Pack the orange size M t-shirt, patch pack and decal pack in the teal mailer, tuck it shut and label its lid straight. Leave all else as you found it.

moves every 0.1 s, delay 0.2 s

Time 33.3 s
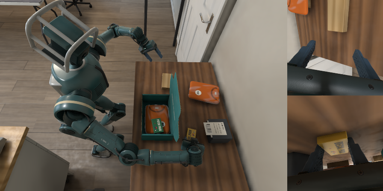C556 R569737329518577562404500528050e485702299 L525705458560577478428564526079e447696521

R492462484503499495500
R489457481504500493500
R487453478504500491500
R486453477504499491500
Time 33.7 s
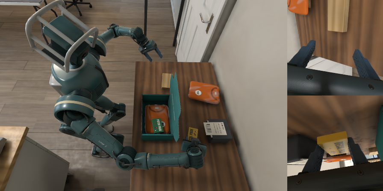C556 R566720322523573564404506528050e481699291 L525705458560577478428564526079e447696521

R486453478504498491500e485488479
R484452479504498491500e487487481
R483451479504498491500e487489484
R482453480505498490500
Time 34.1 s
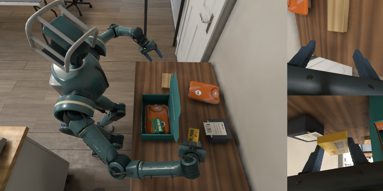C556 R560700313532566568405518526050e475695282 L525705458560577478428564526079e447696521

R479452481504497490500
R476453483504496490500
R472455487504496490500
R465463496502494491500
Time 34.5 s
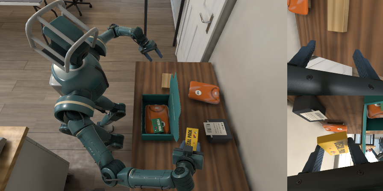C556 R551679304538556574408531524050e469690276 L525705458560577478428564526079e447696521

R460473507501493492500
R462493521499493496500
R468512534497494501500
R476525541496495505500
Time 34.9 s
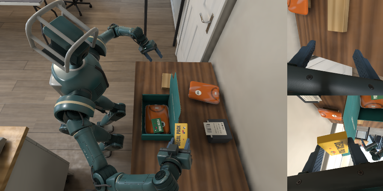C556 R535668307537551577410541516050e461692271 L525705458560577478428564526079e447696521

R482532543496497507500
R487534542496498507500
R491535543496499508500
R494535543496500509500
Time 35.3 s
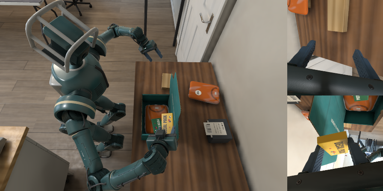C556 R526680325529559575406534510050e456698270 L525705458560577478428564526079e447696521

R496535543496502510500
R498534543496503510500
R500532543496503510500
R502532544496504511500
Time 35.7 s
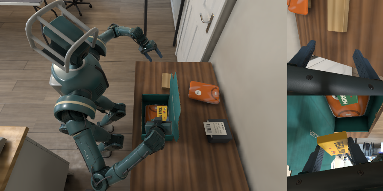C556 R524697346521568570402519510050e460703274 L525705458560577478428564526079e447696521

R504531544495505512500
R505531541496505511500
R506532537497505510500
R505536525498504506500
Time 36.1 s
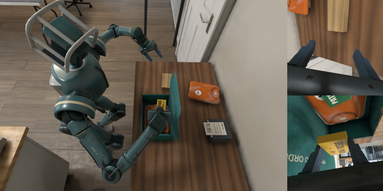C556 R526709363514575565401505516050e471707284 L525705458560577478428564526079e448696521

R503540514
R502536507
R501528504
R501521502
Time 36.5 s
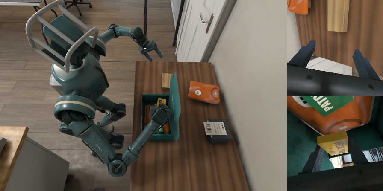C556 R527725371512577563402499519050e471714289 L525705458560577478428564526079e447696521

R500517500
R500510500
hold
R500500500
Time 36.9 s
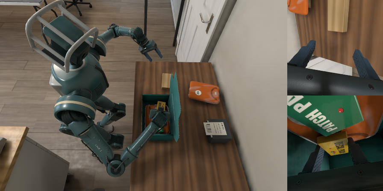C556 R527732371512577563402500519050e469716290 L525705458560577478428564526079e447696521

hold
R500500500500500500530
hold
hold
hold
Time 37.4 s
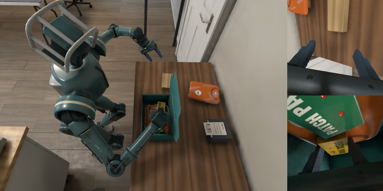C556 R527732371512577563402500519059e469716290 L525705458560577478428564526079e447696521

hold
hold
hold
hold
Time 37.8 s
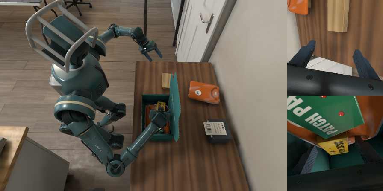C556 R527732371512577563402500519080e469716290 L525705458560577478428564526079e447696521

R500498499
R499491498
R499482498
R499478497
R500477496
R499472495
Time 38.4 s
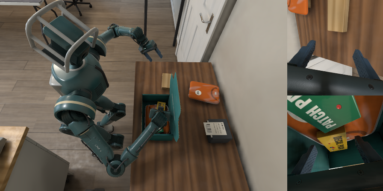C556 R527727371512577563402500519080e470714289 L525705458560577478428564526079e447696521

R498468495
R495470494501499499500
R491479495501499498500
R488496498
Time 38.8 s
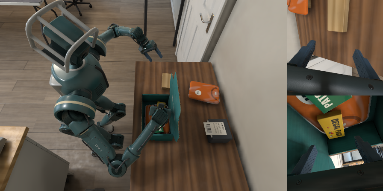C556 R526713368512576563402500519080e473709288 L525705458560577478428564526079e447696521

R487509502500500501500
R491510503499500502500
hold
hold
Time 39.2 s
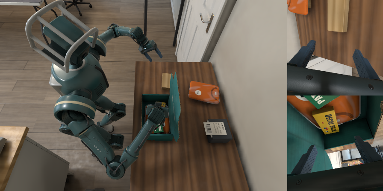C556 R521714368512576563402500518080e471710286 L525705458560577478428564526079e447696521

hold
R500499500 L500499500
R500495500e499493498 L500495500e501496499
R500489500e499487498 L500489500e500490499
R500484500e499483499 L500484500e500484500
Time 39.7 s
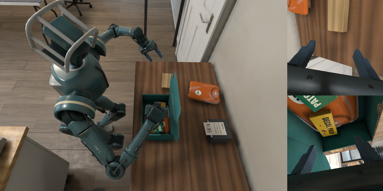C556 R521714368512577563402500518080e471709286 L525705458560577478428564526079e448696521

R500480500e500481500 L500480500e501481500
R500475500e502479501 L500475500e503479499
R500475500e502478501 L500475500e503479499
R500479500e500479500 L500479500e501480500
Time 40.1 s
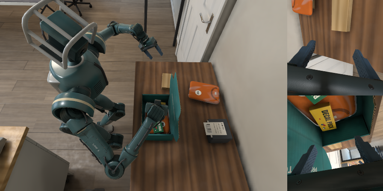C556 R521706368512577563402500518080e471700286 L525697458560577478428564526079e448688521

R500480500e499480500 L500481500e500480500
R500480500e499480500 L500480500e499479500
R500479500e499479499 L500479500e499478500
R500479500e499478499 L500479500e500478500
